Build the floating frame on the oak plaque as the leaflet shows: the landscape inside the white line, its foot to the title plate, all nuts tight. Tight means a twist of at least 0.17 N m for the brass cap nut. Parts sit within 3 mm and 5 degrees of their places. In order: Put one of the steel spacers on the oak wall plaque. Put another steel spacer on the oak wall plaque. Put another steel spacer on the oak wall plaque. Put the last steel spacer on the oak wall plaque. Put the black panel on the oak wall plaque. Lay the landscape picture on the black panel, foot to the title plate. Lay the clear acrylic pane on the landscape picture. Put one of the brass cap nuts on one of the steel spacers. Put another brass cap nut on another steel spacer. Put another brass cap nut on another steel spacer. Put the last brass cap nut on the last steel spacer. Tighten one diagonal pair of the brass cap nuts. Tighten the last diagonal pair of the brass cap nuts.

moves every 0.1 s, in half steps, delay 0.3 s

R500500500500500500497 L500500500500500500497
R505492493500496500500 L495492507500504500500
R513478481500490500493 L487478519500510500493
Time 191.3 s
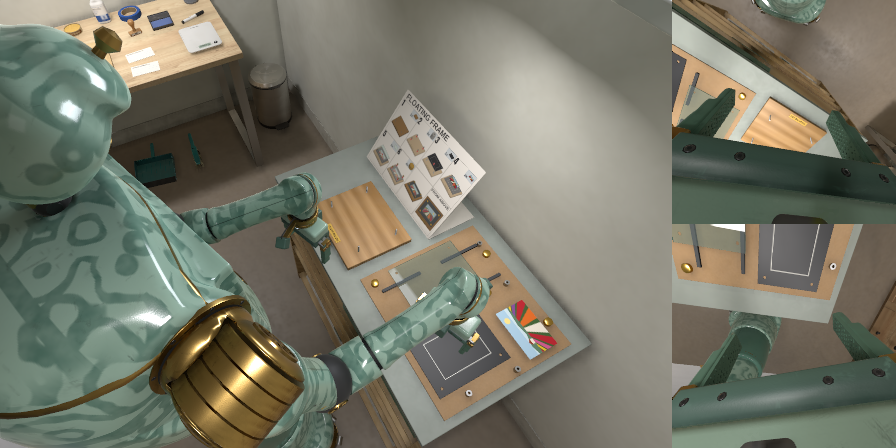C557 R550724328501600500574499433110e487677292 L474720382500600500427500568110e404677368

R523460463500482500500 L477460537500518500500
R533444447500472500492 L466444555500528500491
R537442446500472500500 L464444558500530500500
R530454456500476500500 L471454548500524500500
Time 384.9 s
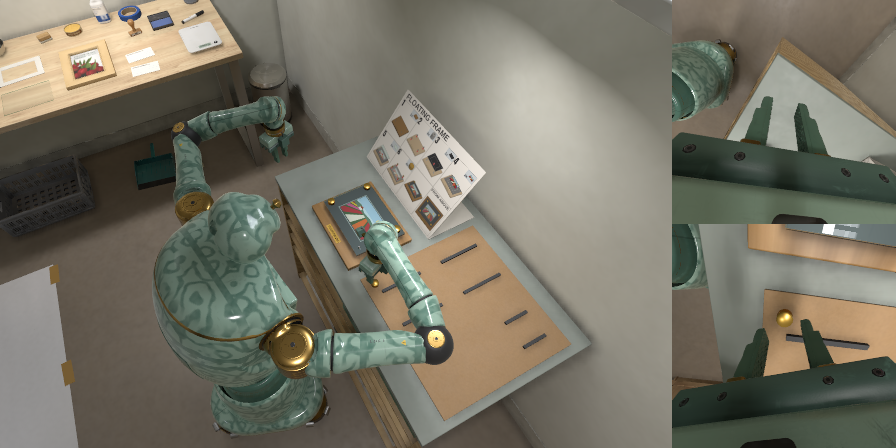C557 R521782391500600500560500580040e546733323 L444769501500600500568500573028e373731493

hold
hold
R500512500
R500526502
R498536502
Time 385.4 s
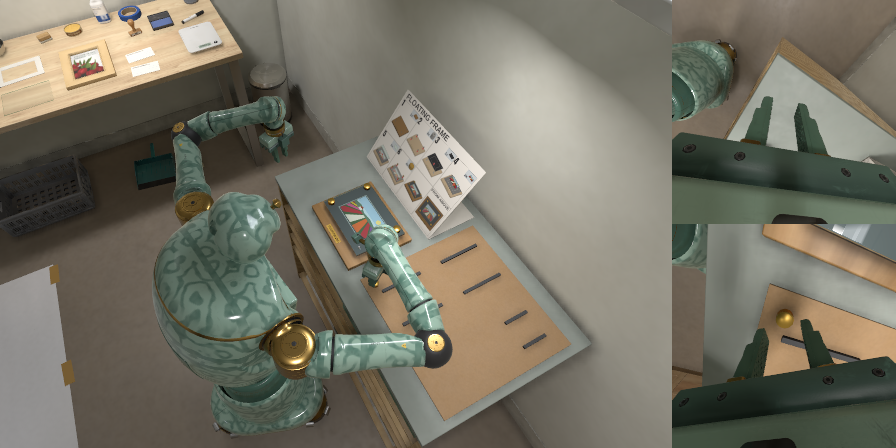C557 R522784391500600500552500585040e546735323 L444769501500600500568500573028e373731493

R498536500
R498530498
R500520498
R500510500
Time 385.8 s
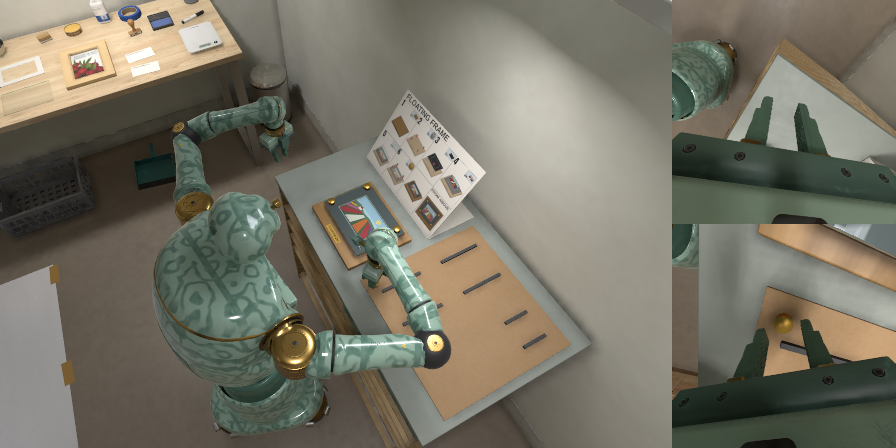C557 R522789391500600500552500585040e545739323 L444769501500600500568500573028e373731493

hold
hold
R500500498500500500460
hold
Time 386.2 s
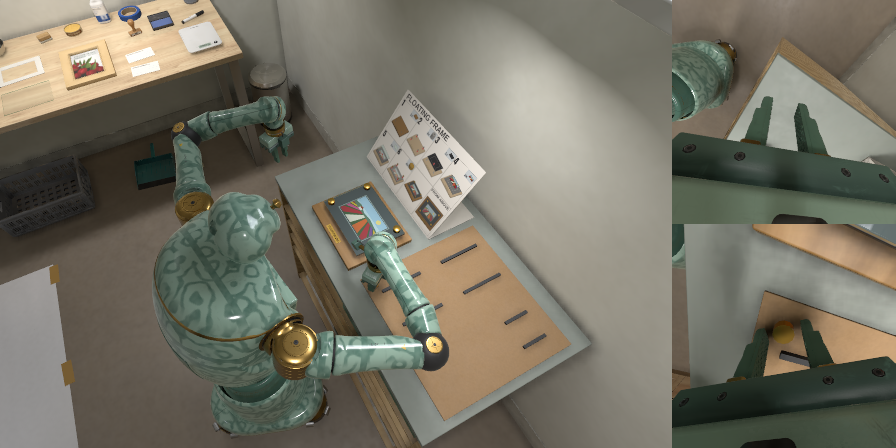C557 R522793391500600500552500585040e545741323 L444769501500600500569500573028e373731493

hold
hold
hold
hold
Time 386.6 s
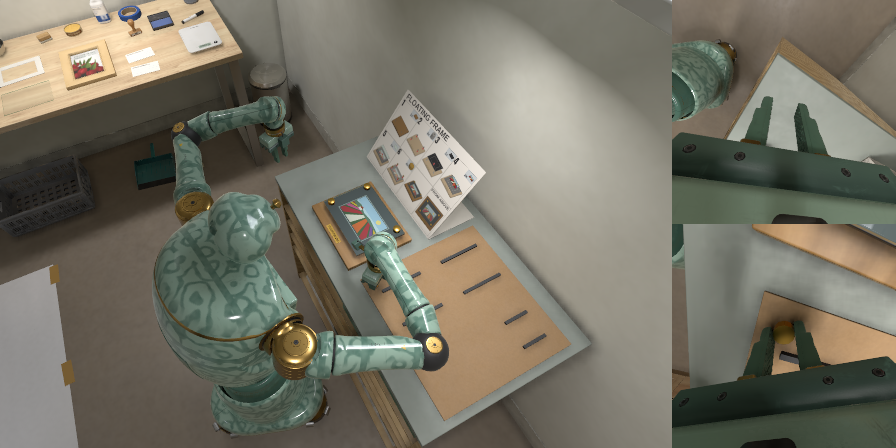C557 R522793391500600500552500585024e545742323 L444769501500600500568500573028e373731493

R498478500
R498454502500496500500
R497430507500474500500
R495420515500448500500e501466524
R490442524500418502500
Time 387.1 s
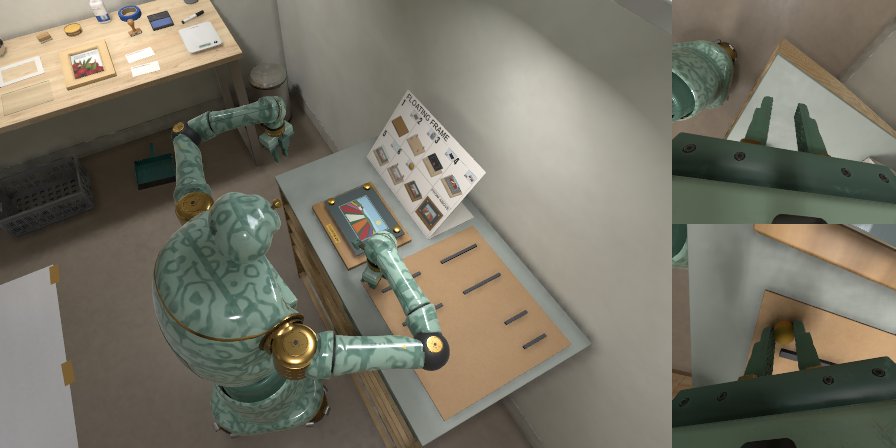C557 R522789391500600500551500586024e545738323 L444769501500600500569500573028e373731493

R488476531500396502500
R488496535502386502500
R486498535504384501500
R486500533504384501500e488544543
